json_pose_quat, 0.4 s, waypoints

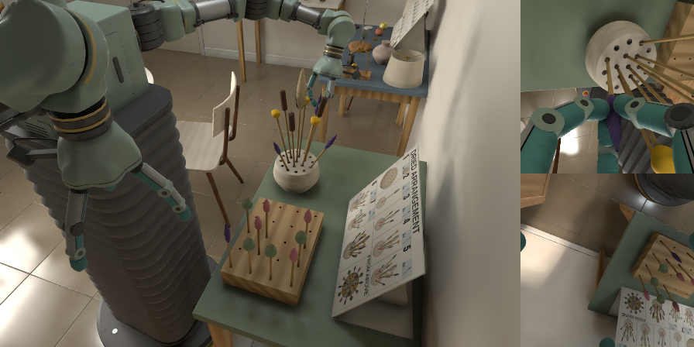R 432 -281 498, 0 0 -100, 0 100 0, 142, tips 0 -82 147, 71 41 147, -71 41 147. L 454 504 260, -7 -40 -91, 72 -66 23, 6, tips 0 15 146, 6 -3 145, -11 -6 145. Base. Camera 761 -485 862, -36 66 -66, 89 45 -4
{"right": {"position": [0.432, -0.281, 0.498], "rotation": [0.002, -0.001, -1.000, 0.000], "gripper": 0.142, "thumb": [0.000, -0.082, 0.147], "index": [0.071, 0.041, 0.147], "middle": [-0.071, 0.041, 0.147]}, "left": {"position": [0.454, 0.504, 0.260], "rotation": [0.175, 0.903, 0.376, -0.113], "gripper": 0.006, "thumb": [0.000, 0.015, 0.146], "index": [0.006, -0.003, 0.145], "middle": [-0.011, -0.006, 0.145]}, "base": [0.000, 0.000, 0.000]}

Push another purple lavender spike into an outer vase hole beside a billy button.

{"right": {"position": [0.431, -0.281, 0.498]}, "left": {"position": [0.451, 0.491, 0.230], "rotation": [0.176, 0.903, 0.376, -0.112], "gripper": 0.000, "thumb": [0.000, 0.005, 0.141], "index": [-0.005, 0.003, 0.138], "middle": [0.000, 0.003, 0.137]}}
